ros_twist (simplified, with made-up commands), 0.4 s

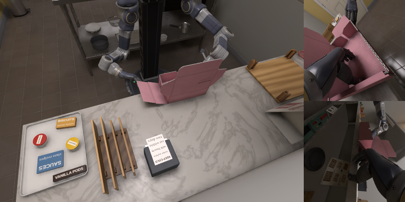R 464 -288 806, 79 6 -61, 10 97 22, 44, tips 15 17 124, 21 76 125, 4 76 125, -12 76 122, -28 78 109. L 553 17 837, 15 -2 -99, 3 100 -1, 75, tips 14 -2 124, 20 -91 125, 4 -92 125, -13 -92 122, -28 -93 108. Base. Camera 1029 -407 1567, -52 20 -83, 33 94 3

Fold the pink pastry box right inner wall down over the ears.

right_twist: {linear: {x: 0.049, y: 0.030, z: 0.123}, angular: {x: 0.08, y: 0.29, z: 0.40}}
right_gripper: {position: 0.044}
right_thumb: {thumb_x: 0.000, thumb_y: 0.000, thumb_z: 0.000}
right_index: {index_x: 0.000, index_y: 0.000, index_z: 0.000}
right_middle: {middle_x: 0.000, middle_y: 0.000, middle_z: 0.000}
right_ring: {ring_x: 0.000, ring_y: 0.000, ring_z: 0.000}
right_little: {little_x: 0.003, little_y: -0.002, little_z: 0.000}
left_twist: {linear: {x: 0.001, y: -0.001, z: -0.001}, angular: {x: 0.00, y: 0.00, z: 0.00}}
left_gripper: {position: 0.075}
left_thumb: {thumb_x: 0.002, thumb_y: -0.002, thumb_z: 0.000}
left_index: {index_x: 0.003, index_y: -0.001, index_z: 0.000}
left_middle: {middle_x: 0.000, middle_y: 0.000, middle_z: 0.000}
left_ring: {ring_x: 0.000, ring_y: 0.000, ring_z: 0.000}
left_little: {little_x: 0.000, little_y: 0.000, little_z: 0.000}
cmd_vel: {linear: {x: 0.000, y: 0.000}, angular: {z: 0.000}}
